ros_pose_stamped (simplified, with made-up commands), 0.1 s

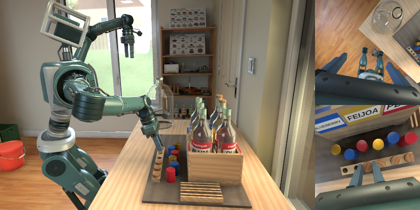R 357 -380 87, 30 -15 -94, -48 -87 -2, 25. L 388 151 460, 0 0 -100, 0 -100 0, 110. Base. Camera 30 -1167 509, 36 89 -26, 92 -38 -3
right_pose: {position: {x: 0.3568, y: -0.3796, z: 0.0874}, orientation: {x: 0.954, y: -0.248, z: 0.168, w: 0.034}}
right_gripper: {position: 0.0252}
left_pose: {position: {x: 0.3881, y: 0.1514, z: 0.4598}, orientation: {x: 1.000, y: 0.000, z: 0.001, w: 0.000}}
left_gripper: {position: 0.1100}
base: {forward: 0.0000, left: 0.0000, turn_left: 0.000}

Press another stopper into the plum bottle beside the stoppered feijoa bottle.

right_pose: {position: {x: 0.3701, y: -0.3975, z: 0.1364}, orientation: {x: 0.954, y: -0.243, z: 0.170, w: 0.038}}
right_gripper: {position: 0.0000}
base: {forward: 0.0001, left: 0.0001, turn_left: 0.000}
